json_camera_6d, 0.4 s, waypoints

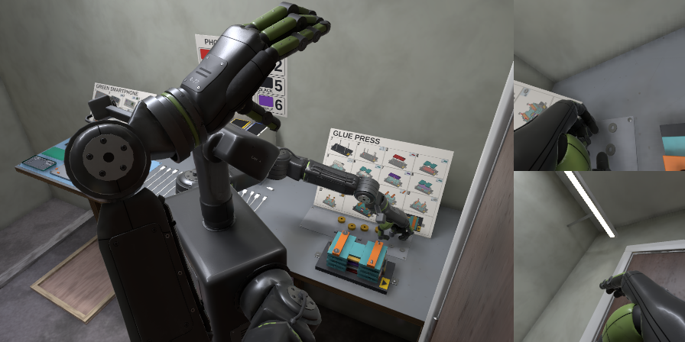R 35 -111 433, 73 -2 68, 28 -90 -33, 96, tips 15 -12 123, 21 106 124, 4 106 125, -13 107 122, -28 104 102. L 448 227 1227, 5 83 55, -100 4 3, 15, tips 17 -26 107, 17 -69 108, 6 -43 74, -10 -40 66, -21 -39 60. Base. Camera 920, -4 -83 -55
{"right": {"position": [0.035, -0.111, 0.433], "rotation": [-0.617, -0.437, 0.655, 0.284, -0.899, -0.332], "gripper": 0.096, "thumb": [0.015, -0.012, 0.123], "index": [0.021, 0.106, 0.124], "middle": [0.004, 0.106, 0.125], "ring": [-0.013, 0.107, 0.122], "little": [-0.028, 0.104, 0.102]}, "left": {"position": [0.448, 0.227, 1.227], "rotation": [-0.006, 0.551, -0.834, -0.999, 0.036, 0.031], "gripper": 0.015, "thumb": [0.017, -0.026, 0.107], "index": [0.017, -0.069, 0.108], "middle": [0.006, -0.043, 0.074], "ring": [-0.010, -0.040, 0.066], "little": [-0.021, -0.039, 0.060]}, "base": [0.000, 0.000, 0.000]}

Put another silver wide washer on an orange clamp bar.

{"right": {"position": [0.035, -0.111, 0.433], "rotation": [-0.617, -0.436, 0.655, 0.283, -0.900, -0.332], "gripper": 0.096, "thumb": [0.015, -0.012, 0.123], "index": [0.021, 0.106, 0.124], "middle": [0.004, 0.106, 0.125], "ring": [-0.013, 0.107, 0.122], "little": [-0.028, 0.104, 0.102]}, "left": {"position": [0.449, 0.257, 1.247], "rotation": [-0.005, 0.557, -0.830, -0.999, 0.041, 0.033], "gripper": 0.015, "thumb": [0.017, -0.026, 0.107], "index": [0.017, -0.069, 0.108], "middle": [0.006, -0.043, 0.074], "ring": [-0.010, -0.040, 0.066], "little": [-0.021, -0.039, 0.059]}, "base": [0.000, 0.000, 0.000]}
